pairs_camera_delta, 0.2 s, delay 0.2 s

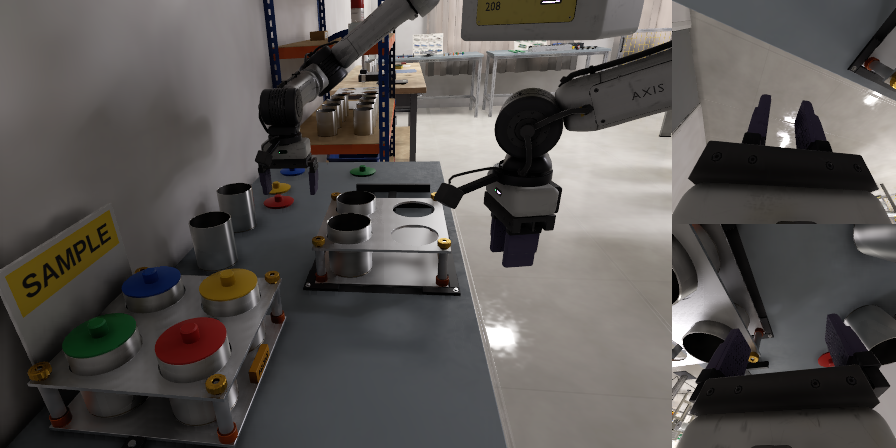R -100 -81 944, 6 90 42, -99 -1 16, 94. L 240 35 587, 5 91 42, -5 -42 91, 32. Base. Camera 471, -5 -90 -42

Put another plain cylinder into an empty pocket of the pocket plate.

R: position x=-97 y=-27 z=+80 rotation rx=+0.1 ry=+0.0 rz=+0.2 | L: position x=+0 y=+0 z=+0 | base forward=+0 left=+0 turn_left=+0.0
